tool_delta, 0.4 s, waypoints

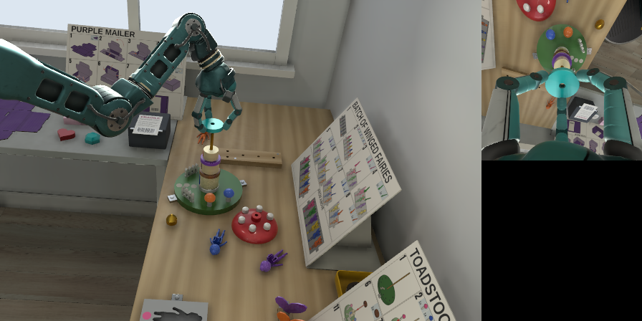R -17 552 935, 0 100 0, -98 0 17, 53, tips 0 -34 152, 31 18 152, -30 18 152. Base. Camera 785, 6 58 81, 100 -10 0

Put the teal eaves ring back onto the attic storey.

R500500511500500499485t500515495i481490493m519487492 B500500500
